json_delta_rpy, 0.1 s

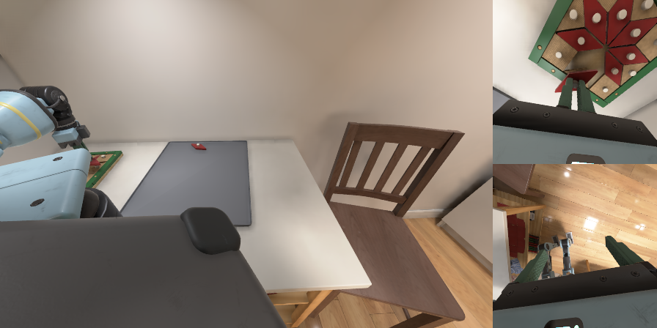R 386 -277 275, 0 0 -100, 0 -100 0, 110. L -28 805 80, 1 0 -100, 2 100 0, 11. Base. Head 57 37. Camera 196 73 426, 43 67 -60, 84 -54 0

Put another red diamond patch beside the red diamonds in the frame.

{"left": {"position": {"x": -9.0, "y": 3.1, "z": -5.0}, "rotation": {"roll": -0.1, "pitch": -0.1, "yaw": 0.3}, "grip": 0.00}}
